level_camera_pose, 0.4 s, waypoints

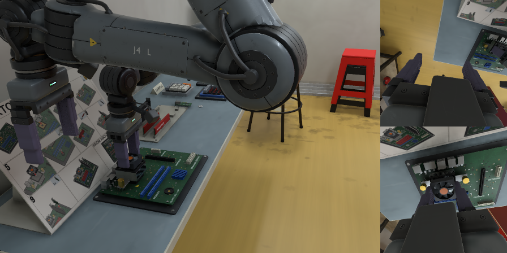R -181 468 830, 0 100 0, 33 0 95, 49. L -252 285 570, 0 100 0, 28 0 96, 94. Base. Camera 550, -2 42 91, 100 5 0
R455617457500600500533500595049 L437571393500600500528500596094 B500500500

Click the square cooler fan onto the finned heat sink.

R455618458500600500533500595040 B500500501
